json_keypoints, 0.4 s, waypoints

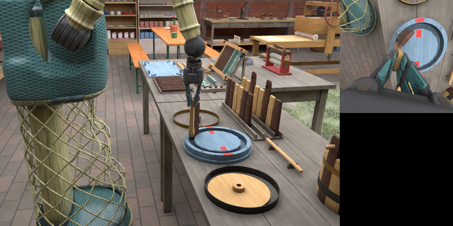R 569 -332 217, -1 0 -100, 95 -31 -1, 13. Base. Camera 329 -1619 666, 10 93 -36, 99 -11 1
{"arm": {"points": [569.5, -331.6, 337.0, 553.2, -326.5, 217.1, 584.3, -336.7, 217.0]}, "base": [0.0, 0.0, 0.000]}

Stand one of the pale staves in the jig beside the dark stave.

{"arm": {"points": [571.3, -327.6, 331.0, 561.2, -324.7, 211.0, 581.2, -331.0, 211.0]}, "base": [0.3, 0.0, 0.001]}
